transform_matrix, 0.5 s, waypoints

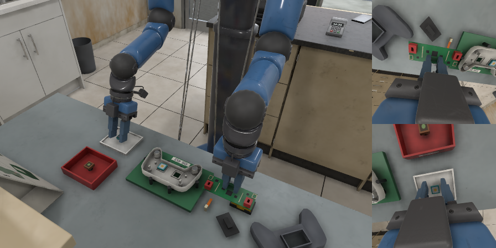R 493 -134 896, 34 0 -94, -1 -100 0, 34. L 529 265 948, 0 0 -100, 0 -100 0, 17. Base. Camera 934 371 1472, -67 -38 -64, -50 87 0
right matrix: 0.939 -0.008 0.344 0.493 -0.008 -1.000 -0.001 -0.134 0.344 -0.001 -0.939 0.896; gripper: 0.034
left matrix: 1.000 0.003 -0.001 0.529 0.003 -1.000 -0.001 0.265 -0.001 0.001 -1.000 0.948; gripper: 0.017
base: 0.000 0.000 0.000

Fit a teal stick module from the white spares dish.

right matrix: 0.939 -0.007 0.344 0.493 -0.007 -1.000 -0.001 -0.134 0.344 -0.001 -0.939 0.896; gripper: 0.000
left matrix: 1.000 0.003 0.000 0.529 0.003 -1.000 -0.001 0.265 0.000 0.001 -1.000 0.948; gripper: 0.000
